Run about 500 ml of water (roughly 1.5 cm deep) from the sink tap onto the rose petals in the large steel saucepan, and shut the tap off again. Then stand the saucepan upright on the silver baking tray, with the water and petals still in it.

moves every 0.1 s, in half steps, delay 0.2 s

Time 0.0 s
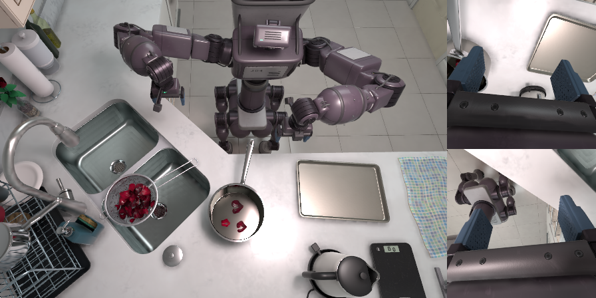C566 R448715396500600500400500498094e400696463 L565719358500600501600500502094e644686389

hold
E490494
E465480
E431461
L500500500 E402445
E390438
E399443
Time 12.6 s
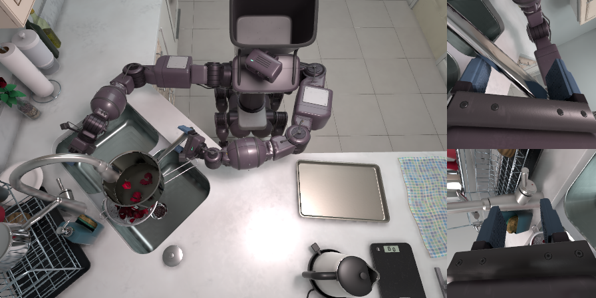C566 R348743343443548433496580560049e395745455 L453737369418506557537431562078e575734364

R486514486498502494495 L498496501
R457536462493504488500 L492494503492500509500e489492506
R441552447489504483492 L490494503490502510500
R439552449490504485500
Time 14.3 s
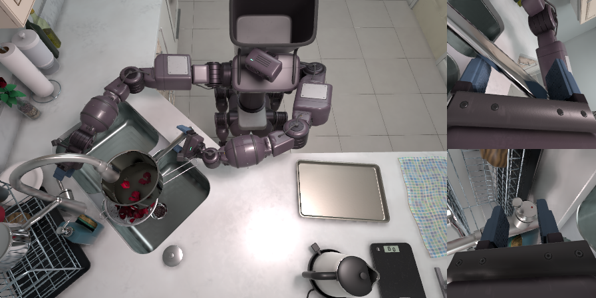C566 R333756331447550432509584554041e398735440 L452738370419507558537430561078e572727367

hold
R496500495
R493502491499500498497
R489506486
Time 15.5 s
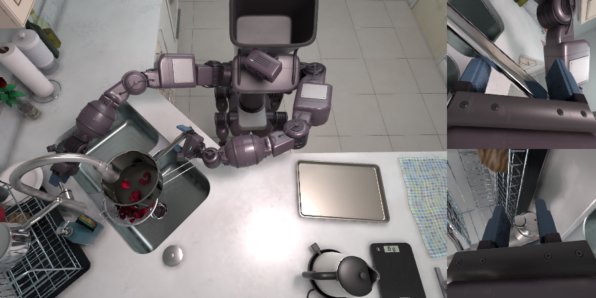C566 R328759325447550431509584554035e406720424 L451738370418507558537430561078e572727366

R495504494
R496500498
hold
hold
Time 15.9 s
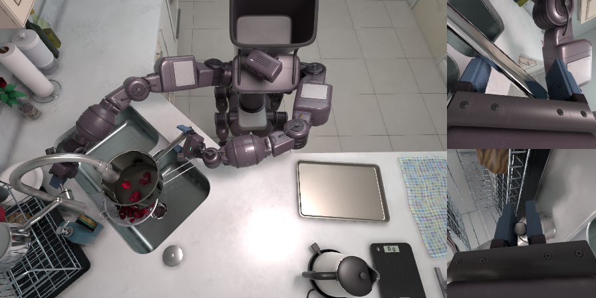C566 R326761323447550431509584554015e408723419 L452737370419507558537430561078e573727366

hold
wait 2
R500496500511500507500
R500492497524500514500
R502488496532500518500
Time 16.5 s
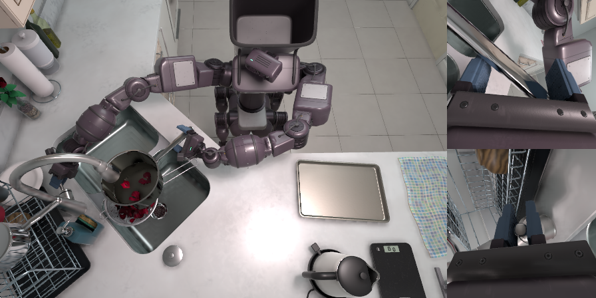C566 R326761323447550432509584554015e408723418 L452738370419507558537430561078e572727366

R503486495532500518500
R503486495533500520500
R505486493533500520500
R505486491533500520500
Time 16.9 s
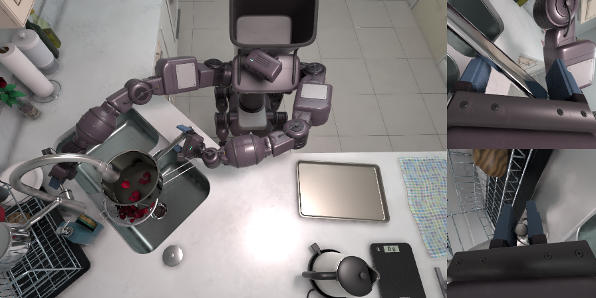C566 R326759323442556441501573569017e412721413 L451737370419507558537430561078e572727366

R505488491532500518500
R505488491533500520500
R504490492532500518500
R503494495521500511500
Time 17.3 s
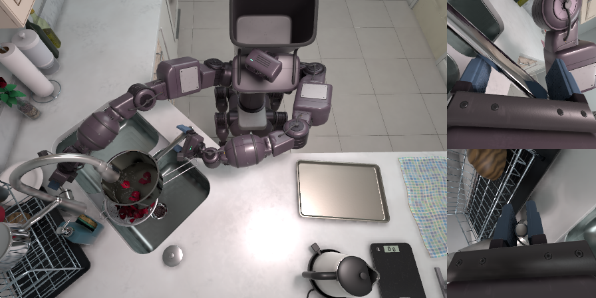C566 R327757321434560454493555583016e417721406 L452737370419507558537430561078e572727366

hold
hold
hold
hold
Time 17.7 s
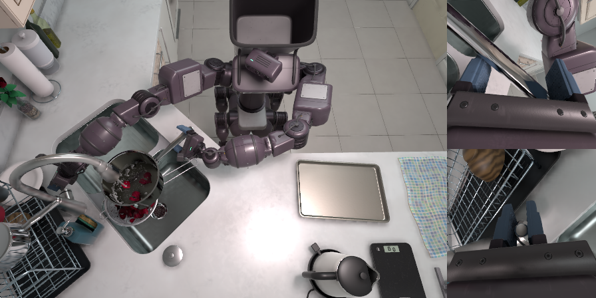C566 R327756321429560463489542590016e420724401 L452738370419507558537430561078e572727366

hold
hold
hold
hold
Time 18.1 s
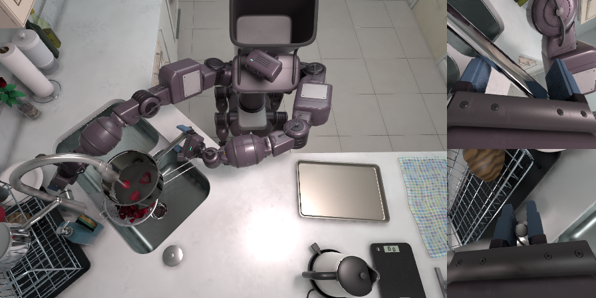C566 R327756321429560463489542590016e420724400 L452738370419507558537430561078e572727366

hold
hold
hold
hold
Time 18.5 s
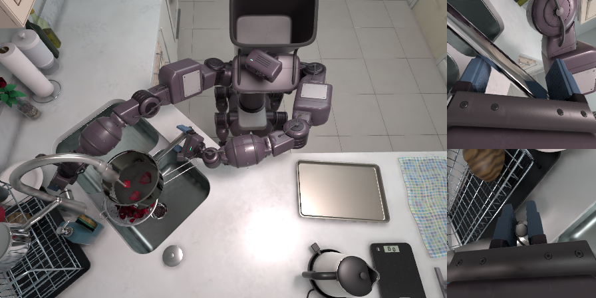C566 R327756321429560463489542590016e420724400 L452738370419507558537430561078e572727366

hold
hold
hold
hold
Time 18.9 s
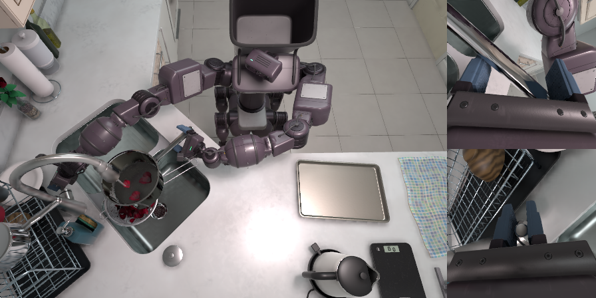C566 R327756321429560463489542590016e420724400 L452738370419507558537430561078e572727366

hold
hold
hold
hold
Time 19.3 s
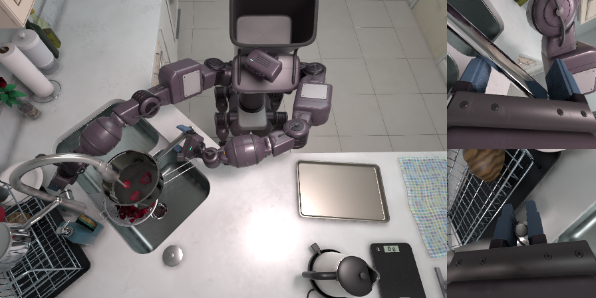C566 R327756321429560463489542590016e420724400 L452738370419507558537429561078e572727367

hold
hold
hold
hold
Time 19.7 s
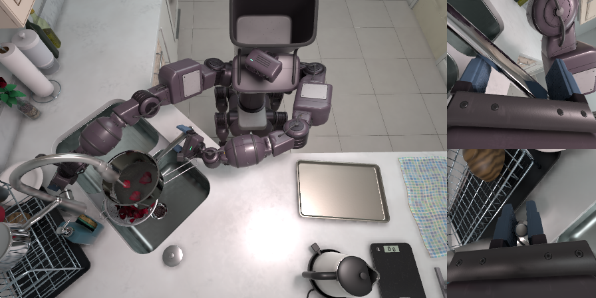C566 R327756321429560463489542590016e420724400 L452738370419507558537429560078e572727367

hold
hold
hold
hold
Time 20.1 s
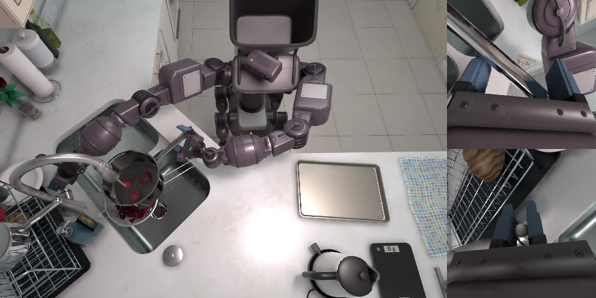C566 R327756321429560463489542590016e420724400 L452738370419507558537429560078e572727367

hold
hold
hold
hold
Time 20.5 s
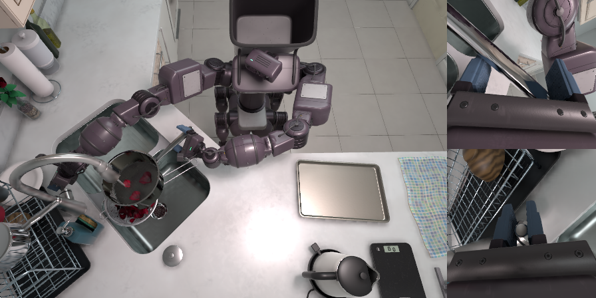C566 R327756321429560463489542590016e420724400 L452738370419507558537429560078e572727367

hold
hold
hold
hold
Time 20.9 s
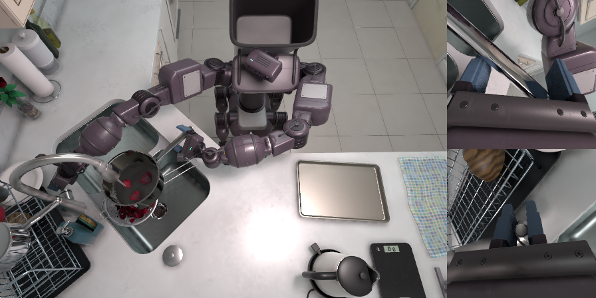C566 R327756321429560463489542590016e420724400 L452738370419507558536429560078e572726367

hold
hold
hold
hold
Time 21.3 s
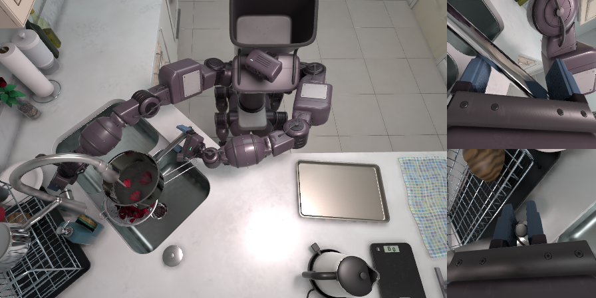C566 R327756321429560463489542590016e420724400 L452738370419507558536429560078e572726367

hold
hold
hold
hold
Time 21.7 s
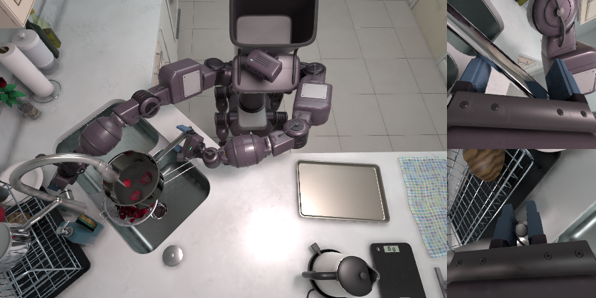C566 R327756321429560463489542590016e420724400 L452738370419507558536429560078e572726367

hold
hold
hold
hold
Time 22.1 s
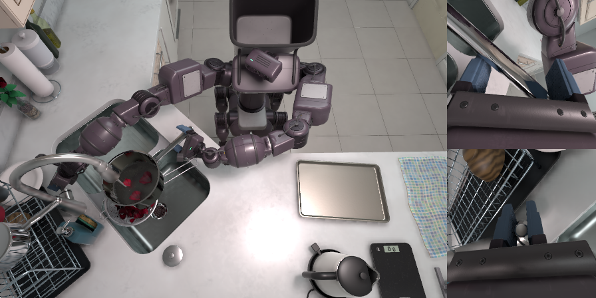C566 R327756321429560463489542590016e420724400 L452738370419507558536429560078e572726367

hold
hold
hold
hold
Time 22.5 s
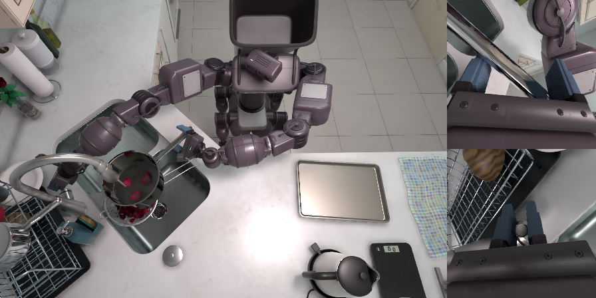C566 R327756321429560463489542590016e420724400 L452738370419507558536428560078e572726367

hold
hold
hold
hold
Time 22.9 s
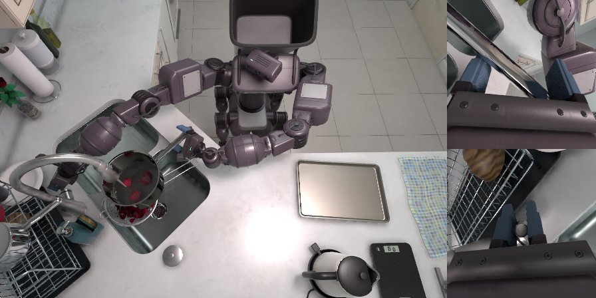C566 R327756321429560463489542590016e420724400 L452738370419507558536428560078e572726367

hold
hold
hold
hold
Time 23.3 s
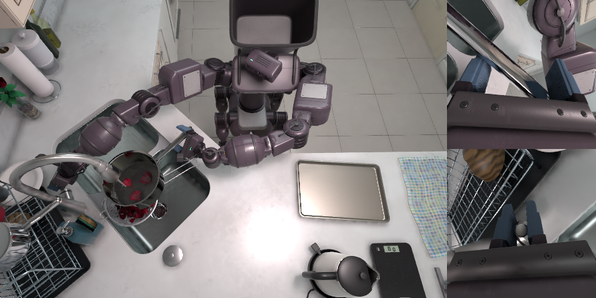C566 R327756321429560463489542590016e420724400 L452738370419507558536428560078e572726367

hold
R502500499500500500500
R500502500488500494500
R498504504476500489500
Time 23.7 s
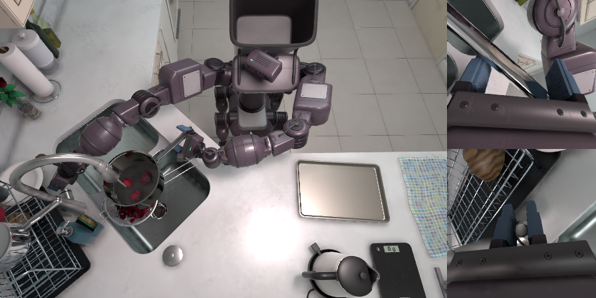C566 R327756321429560463489542590016e420724400 L452738370419507558536428560078e572726367

R498508507469500484500
R496510511468500482500
R494512512467500480500
R494512512467502480500
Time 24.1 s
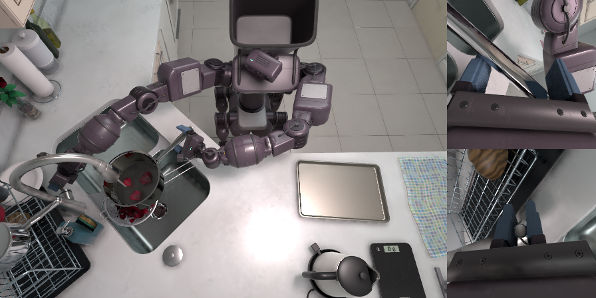C566 R327757320433559455492554584015e417721405 L452738370419507558536428559078e572726367

R493512511467502480500
R495512509468500482500
R495514509468500482500
R493514508468500482500
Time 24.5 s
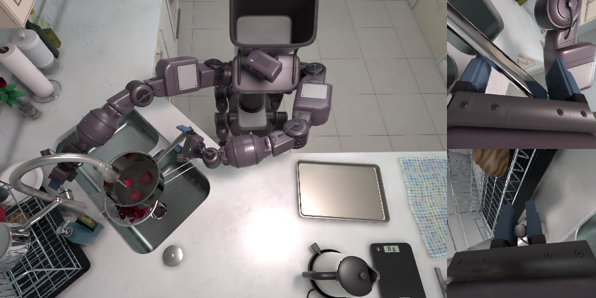C566 R327758321440557444499570571015e412721412 L452738370419507558536428559078e572726367

R492510506473500485500
R494508505479500489500
R495506504483500491500
R494506505485500491500
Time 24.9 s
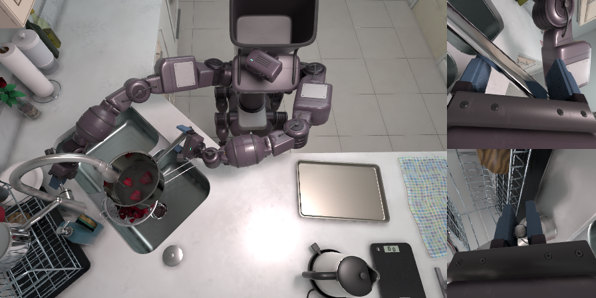C566 R326760322447550432509583555015e408724417 L452738370419508558535428559078e572726367

hold
R495504507496500498507
R495504507
R495504507499500498506
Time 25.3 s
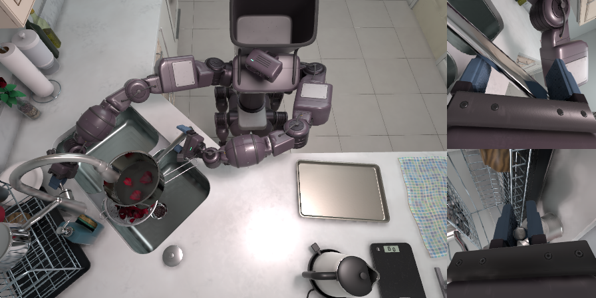C566 R326761322450545427514588545016e407726418 L452738370419507558536428559078e572726367

hold
hold
hold
hold
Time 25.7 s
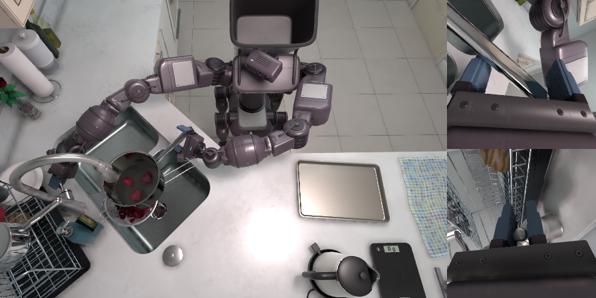C566 R326761322450545426514588545016e407726418 L452738370419507558535428559078e572726367

hold
hold
hold
hold
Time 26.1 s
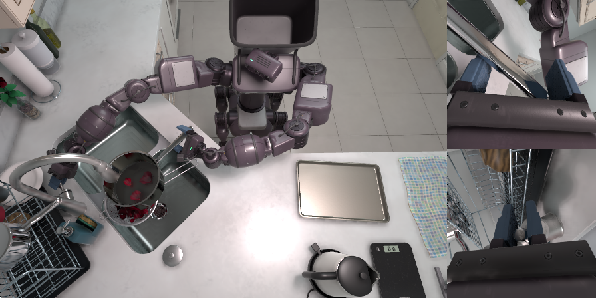C566 R326761322450545426514588545016e407726418 L452738370419507558535428559078e572726367

hold
E501500
E513502
E537505
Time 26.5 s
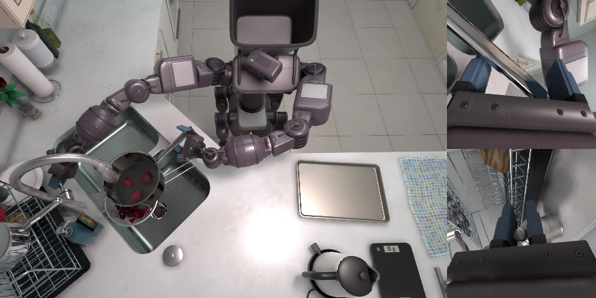C566 R326761322450545426514588545016e407726418 L452738370419507558535428559078e572726367

E571509
E605513
E633516
E650518
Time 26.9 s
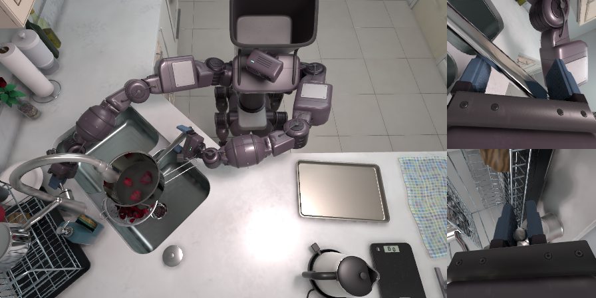C566 R326761322450545426514588545016e407726418 L452738370419507558535428559078e572726367

E653519
E643518
E620515
E587511
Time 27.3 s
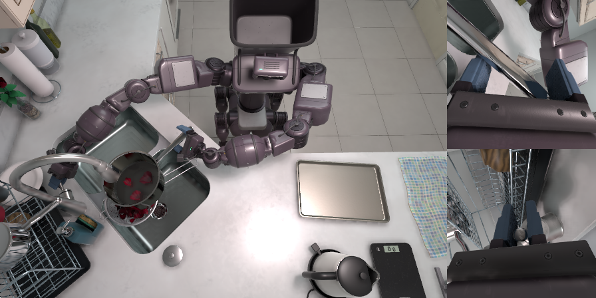C566 R326761322450545426514588545016e407726418 L452738370419507558535428559078e572726367

hold
hold
hold
hold
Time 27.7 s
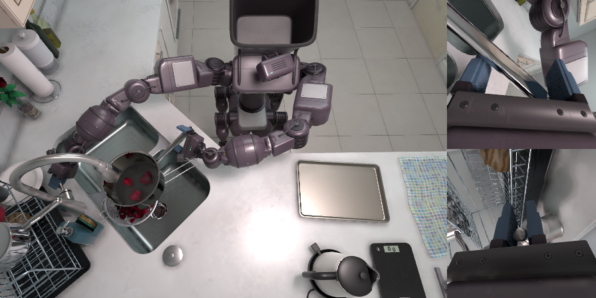C566 R326761322450545426514588545016e407726418 L452738370419507558535428559078e572726367

hold
hold
hold
hold
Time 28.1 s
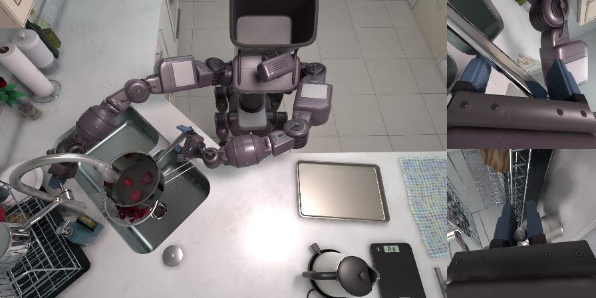C566 R326761322450545426514588545016e407726418 L452738370419507558535428559078e572726367

R496502507505502503524 L503494499
R496502507509502504500 L509494500485498517500
R497500505509500504500 L519494498485494517500
R499498506505500503526 L529492496485490517500
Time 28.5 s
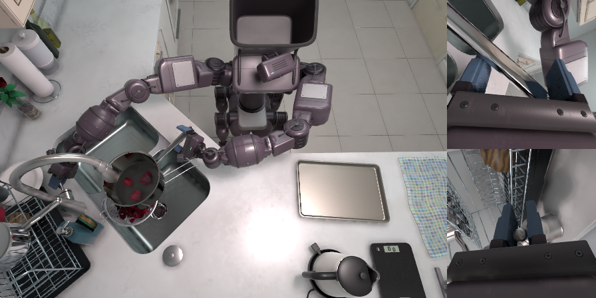C566 R325761322450546427514588546016e407726418 L452738370419507558535428559078e573726367

R505492507503500504500 L543490495486490515500
R513488513501500503507 L552490495486490515500
R515488519 L547492496485492517500
R514490521 L537494498483496516500
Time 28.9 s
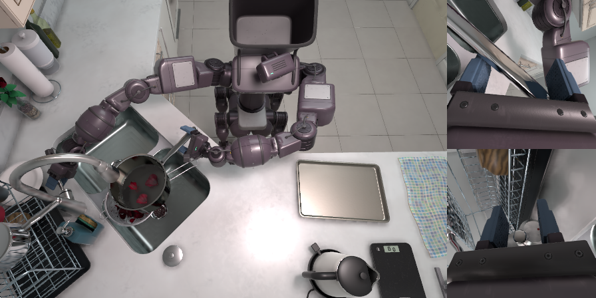C566 R325761323448548429511586550041e408724418 L457738369415508552531428562078e581725364

R513492518 L530494499483498516500
R516492517501500498500 L530494499484496514500
R519490516503500499506e471540553 L531494500484492514500
R523484521502500501500e471554562 L537492498484492514500
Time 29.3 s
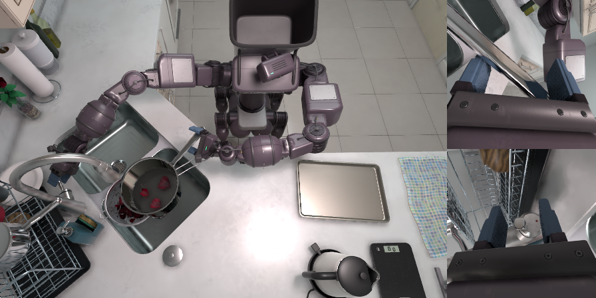C566 R328759326448548429511586550046e404722427 L465738368412507547528428564079e591725361

R526476529502500505500e472556564 L544492497484494514500
R529470537504500506500e477556564 L548492497482492513500
R531468536504498506507 L552490499482490513500
R544462542506496510500 L568490498481488515500
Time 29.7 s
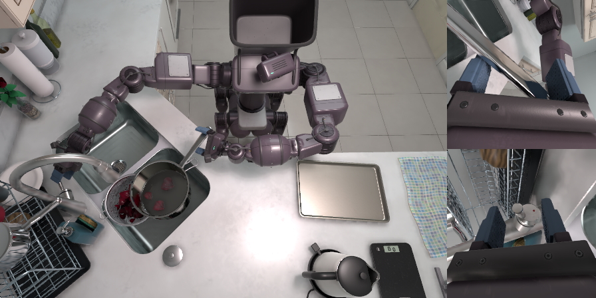C566 R332757330448549430511585551052e399731438 L473738367409508540523428565079e600725360

R558452549508496515506 L587492497481486515500
R568440556511496519500 L601494495480484512500
R570436557513496520506 L606490497481484511500
R570440557513494520500 L604490503479486510500
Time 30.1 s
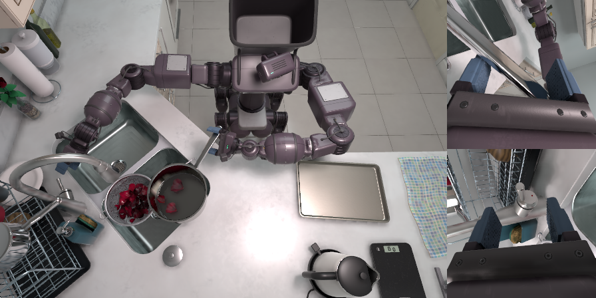C566 R339751337447549431506584554064e395741451 L483738366405508531517428567079e616725360

R571442556513494520507 L602492502479488510500
R572442554513494520500 L602492502479488510500
R573442550513494520503 L603492505479490510500
R575440533514494521500 L605494505479490510500
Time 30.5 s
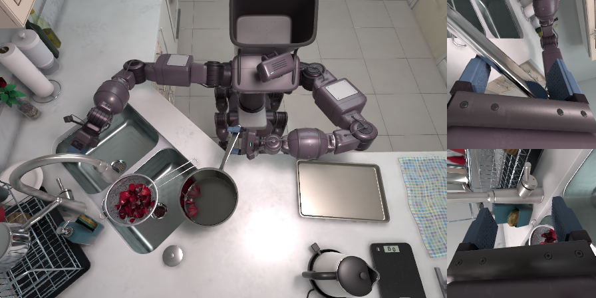C566 R354737350442546433491578561078e395745462 L507737365402509515504428569079e639725365

R578436505516494521500 L604494507478490509500
R579436477516494521500 L603494505479490507500
R577438463514494521500 L605494505479490507500e593512573
R575438457513494520500 L603494509479492505500e596512581
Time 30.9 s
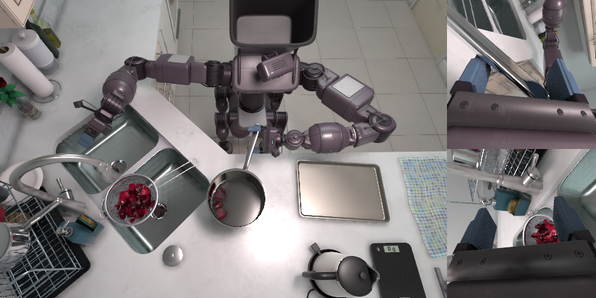C566 R369725357437543435478570568081e395744465 L528737366400508505498428569079e660727375

R576436455513494520503 L603494514478492504500e588514589
R574436454514494521500 L604498512476492504500e584516596
R573436456513494520500 L604496512476494504500e576510603
R572438458513494520500 L603496514476494504500e569508608
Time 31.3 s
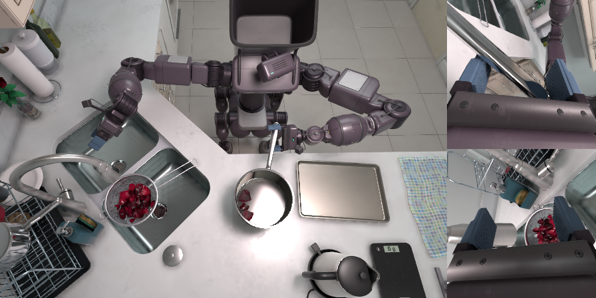C566 R384712349434540436466559573081e396734453 L549738367400508497492427568079e679726392

R570440459513494518500 L603496514479494503500e559498615
R561448463512496517500 L603498514479492503500e550490619
R550454471509496513500 L605496514479494503500
R533468483504498509500 L602494520477494502500
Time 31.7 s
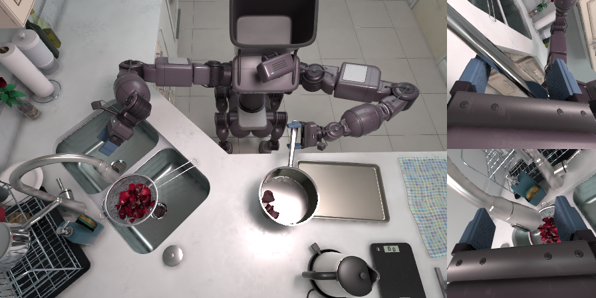C566 R399700339431537437455547576084e400724439 L570739370401507492489428568079e692725414

R521480488504498506500 L603496518
R510490494 L603500518479494501500
L603498518
R501498503 L601498522477494502500e495474600
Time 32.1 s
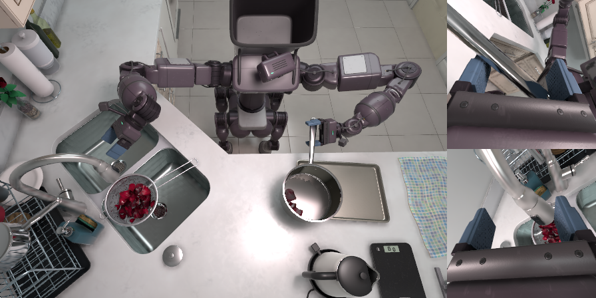C566 R407693335430535438451540577084e404718432 L591739373401507488487428568079e698720438

L600498523477496502500e491482589
L594500522
L586500521
L573498519
